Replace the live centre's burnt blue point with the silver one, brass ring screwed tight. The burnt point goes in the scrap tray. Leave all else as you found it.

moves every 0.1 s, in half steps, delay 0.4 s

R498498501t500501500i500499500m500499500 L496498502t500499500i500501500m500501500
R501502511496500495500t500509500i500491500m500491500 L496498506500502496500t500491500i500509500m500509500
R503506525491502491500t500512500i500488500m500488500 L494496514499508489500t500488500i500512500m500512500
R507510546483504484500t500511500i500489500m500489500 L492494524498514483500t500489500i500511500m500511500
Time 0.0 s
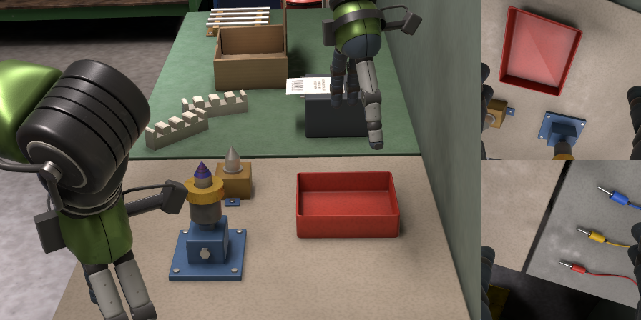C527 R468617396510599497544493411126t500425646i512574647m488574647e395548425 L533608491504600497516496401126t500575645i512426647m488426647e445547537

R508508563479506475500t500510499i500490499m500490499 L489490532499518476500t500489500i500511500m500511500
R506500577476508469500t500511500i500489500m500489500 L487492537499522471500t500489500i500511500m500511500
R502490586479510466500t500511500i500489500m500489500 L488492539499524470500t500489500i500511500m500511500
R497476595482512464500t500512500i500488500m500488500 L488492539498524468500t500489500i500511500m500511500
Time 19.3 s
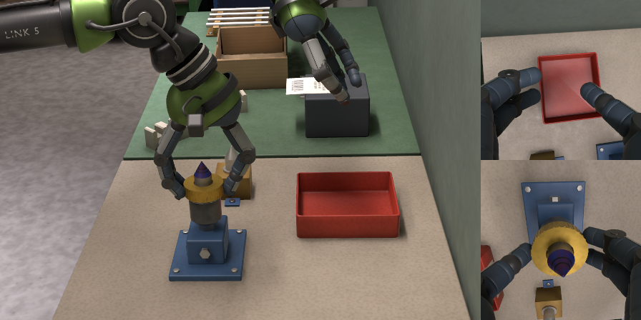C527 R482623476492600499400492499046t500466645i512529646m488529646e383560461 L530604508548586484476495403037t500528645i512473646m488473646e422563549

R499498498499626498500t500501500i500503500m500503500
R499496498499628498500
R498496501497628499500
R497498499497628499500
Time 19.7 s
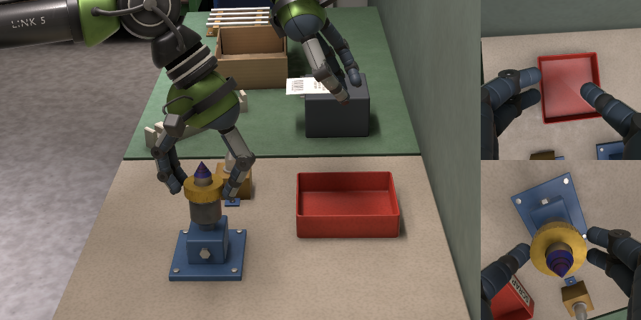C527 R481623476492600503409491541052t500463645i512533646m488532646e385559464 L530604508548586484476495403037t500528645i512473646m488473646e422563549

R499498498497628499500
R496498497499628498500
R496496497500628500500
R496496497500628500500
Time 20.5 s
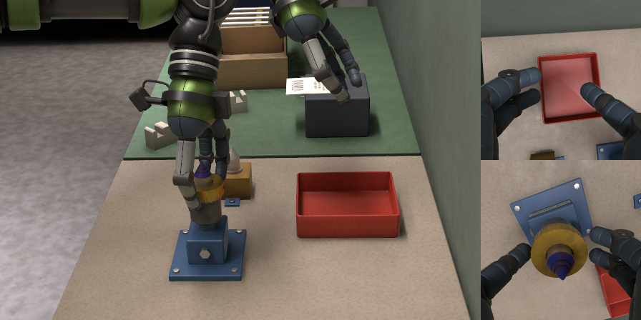C527 R482623476503600507538492592054t500464645i512535646m488535646e404545469 L530605508548586484476495403037t500528645i512473646m488473646e422563549

R495496498500628500500
R495496498500628500500
R494498496502628499500
R495498498502628499500
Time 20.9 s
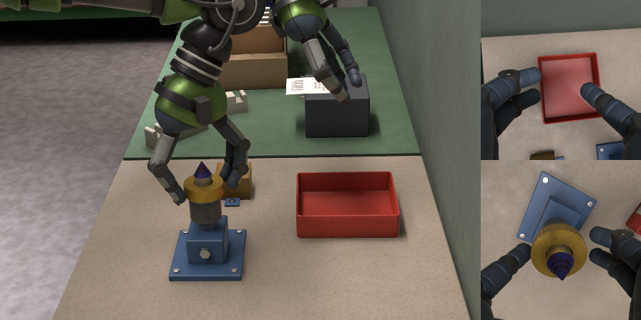C527 R482623476507600502591492540054t500464645i512535646m488535646e414536467 L530605508548586484476495403037t500528645i512473646m488473646e422563549

R495498498502628499500
R496498500502628499500
R496498500502628499500
R496498500502628499500
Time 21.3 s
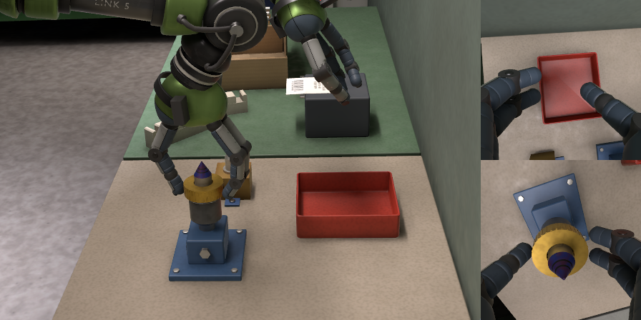C527 R482623476508600496593491465055t500464646i512535646m488535646e413538463 L530605508548586484476495403037t500528645i512473646m488473646e422563549

R495498498500628500500
R495498498500628500500
R496498500502628499500
R496498500501626497500
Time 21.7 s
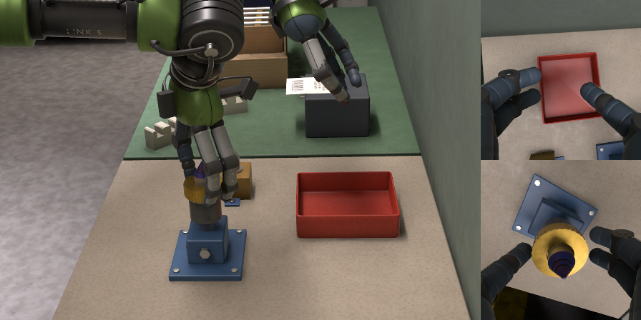C527 R482623476503600492542491410054t500464646i512535646m488535646e403548459 L530604508548586484476495403037t500528645i512473646m488473646e422563549

R496498500501626497500
R496498502499626498500
R498498501501620497500
R501498502501586497500
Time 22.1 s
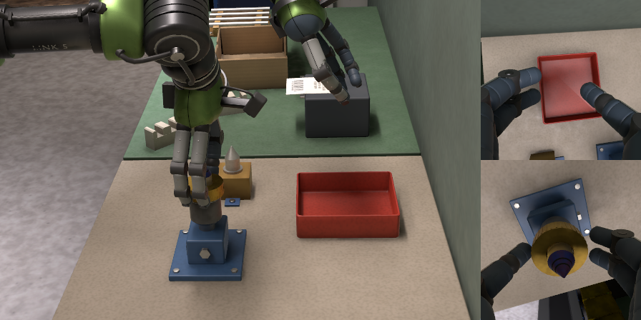C527 R482623475496600491467491406054t500464646i512535646m488535646e392555458 L530604508548586484476495403037t500528645i512473646m488473646e422563549

hold
hold
hold
hold
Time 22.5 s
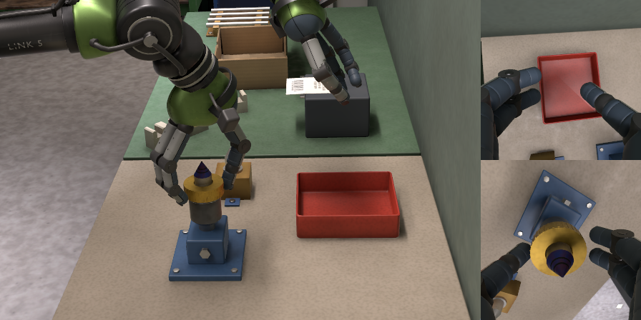C527 R482623475492600496411491455055t500463646i512535646m488535646e385559460 L530604508548586484476495403037t500528645i512473646m488473646e422563549

R496498500499500498500t500505500i500496501m500496501
R495498498
Rt500506499i500495500m500495500
R495498498500494500500t500501500i500495500m500495500
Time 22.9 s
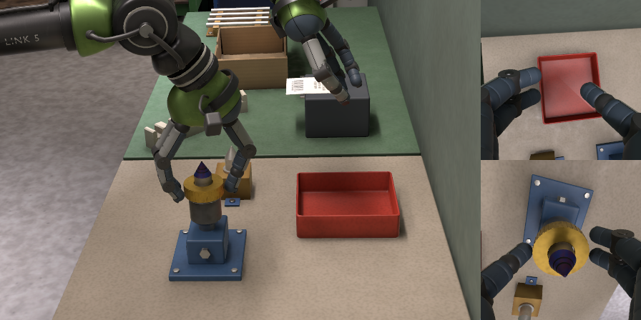C527 R482623476492600498404492473055t500463646i512535646m488535646e384560460 L530605508548586484476495403037t500528645i512473646m488473646e422563549

R496498500500472500500t500502500i500499500m500499500
R496498500500446500500t500512497i500493498m500493498
R496498500500416500500t500526491i500483495m500483495
R495498498501394502500t500537484i500473491m500474491
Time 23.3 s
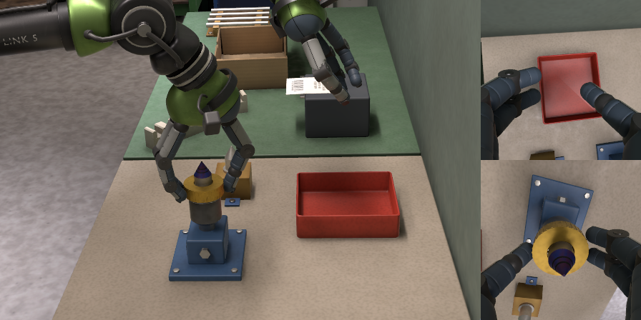C527 R482622476493600497404492473048t500466646i512532647m488532647e383560460 L530604508548586484476495403037t500528645i512473646m488473646e422563549

R495498498501378502500t500535485i500475492m500476492
R495496498500372500500t500533487i500476492
R495496498502370499500t500531488m500477493
R496496497503372501500i500476493
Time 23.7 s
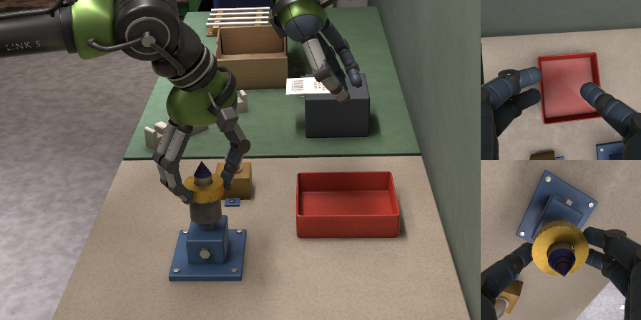C527 R482623476493600495415492448043t500468645i512529646m488528646e384560459 L530605508548586484476495403037t500528645i512473646m488473646e422563549

R496496497501372502500
R496496497501372502500t500530489i500477493m500478493
R496496497499370503500
R496496497499370503500t500529489
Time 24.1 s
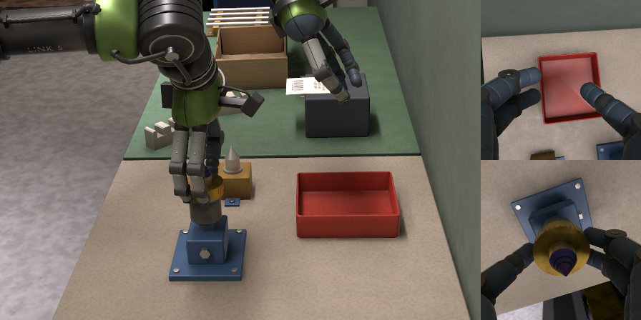C527 R482623476499600491482491402042t500470645i512529646m488528646e391556458 L530604509548586484476495403037t500528645i512473646m488473646e422563549

R496496497499372503500
R497496499499372503500
R497496499499372503500
R497496499498370501500
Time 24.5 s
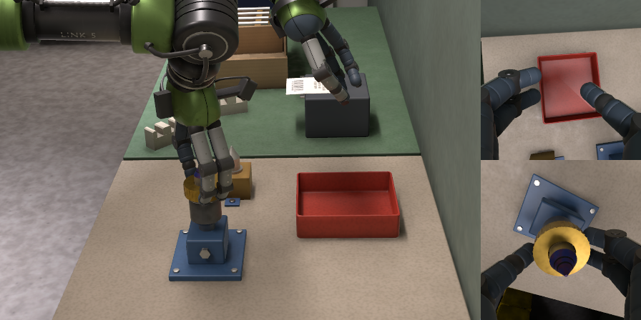C527 R482623476505600492547491412042t500470645i512529646m488528646e402548459 L530604508548586484476495403037t500528645i512473646m488473646e422563549

R497496499498370501500
R497496499498370501500
R498496501498372501500
R498496501498372501500
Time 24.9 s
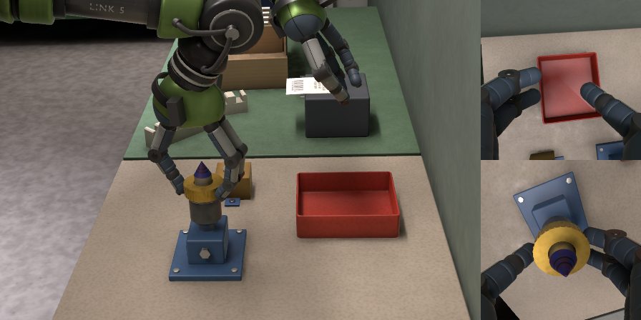C527 R482623475508600498597492479042t500470645i512529646m488528646e412538462 L530604508548586484476495403037t500528645i512473646m488473646e422563549

R496496502497370499500
R496496502497370499500
R496496502497370499500
R496496502497370499500
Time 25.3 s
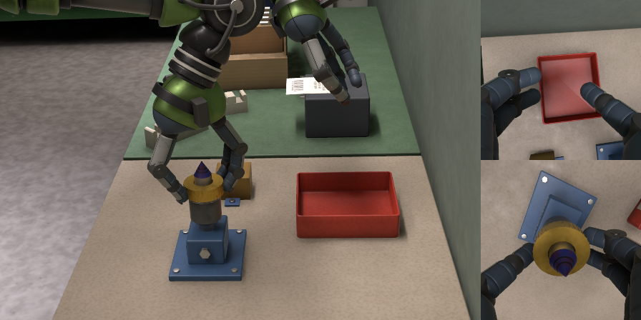C527 R482623475507600504589492545042t500469645i512529646m488528646e412537467 L530604508548586484476495403037t500528645i512473646m488473646e422563549

R496496502497370499500
R495496503499370498500
R495496503499370498500
R494496501499370498500
